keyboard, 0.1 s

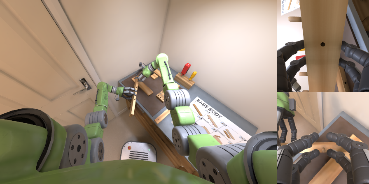R -6 592 535, -65 75 6, 10 0 99, 13, tips 19 -14 147, 18 14 147, -18 15 146, -18 -15 146. L -39 667 409, 94 32 -9, -31 95 3, 56, tips 19 36 145, 18 -37 146, -18 -36 147, -18 36 146. Base. Camera 793, 0 84 55, 100 0 0

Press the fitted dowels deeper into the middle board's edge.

R> a1 f1 w1 x6 thumb 0 4 0 index 0 -5 0 middle 0 -4 0 ring 0 5 0 L> x15
